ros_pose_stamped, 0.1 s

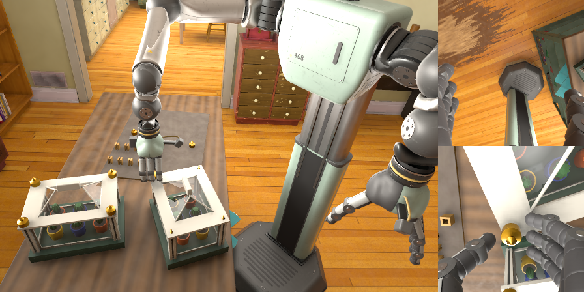R 572 -204 173, 0 2 -100, 59 81 1, 36, tips 0 -28 144, 23 25 146, 0 26 147, -23 26 146. L 448 383 377, -1 0 -100, 40 -92 0, 126, tips 0 76 145, 23 -74 147, 0 -74 147, -23 -74 147. Base. Camera 931 440 847, -56 -56 -61, -74 67 6
right_pose: {position: {x: 0.5723, y: -0.2044, z: 0.1727}, orientation: {x: -0.309, y: -0.951, z: -0.008, w: 0.001}}
right_gripper: {position: 0.0361}
right_thumb: {thumb_x: 0.0000, thumb_y: -0.0278, thumb_z: 0.1444}
right_index: {index_x: 0.0230, index_y: 0.0252, index_z: 0.1462}
right_middle: {middle_x: 0.0000, middle_y: 0.0260, middle_z: 0.1465}
right_ring: {ring_x: -0.0230, ring_y: 0.0259, ring_z: 0.1463}
left_pose: {position: {x: 0.4484, y: 0.3834, z: 0.3774}, orientation: {x: -0.979, y: -0.206, z: 0.003, w: 0.001}}
left_gripper: {position: 0.1261}
left_thumb: {thumb_x: 0.0000, thumb_y: 0.0757, thumb_z: 0.1449}
left_index: {index_x: 0.0230, index_y: -0.0741, index_z: 0.1465}
left_middle: {middle_x: 0.0000, middle_y: -0.0741, middle_z: 0.1465}
left_ring: {ring_x: -0.0230, ring_y: -0.0741, ring_z: 0.1465}
base: {forward: 0.0000, left: 0.0000, turn_left: 0.000}

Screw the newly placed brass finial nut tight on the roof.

right_pose: {position: {x: 0.5728, y: -0.2049, z: 0.1719}, orientation: {x: -0.087, y: -0.996, z: -0.009, w: -0.001}}
right_gripper: {position: 0.0359}
right_thumb: {thumb_x: 0.0000, thumb_y: -0.0279, thumb_z: 0.1444}
right_index: {index_x: 0.0230, index_y: 0.0256, index_z: 0.1462}
right_middle: {middle_x: 0.0000, middle_y: 0.0256, middle_z: 0.1464}
right_ring: {ring_x: -0.0230, ring_y: 0.0260, ring_z: 0.1463}
left_pose: {position: {x: 0.4483, y: 0.3831, z: 0.3772}, orientation: {x: -0.979, y: -0.206, z: 0.003, w: 0.001}}
base: {forward: 0.0001, left: -0.0001, turn_left: 0.000}
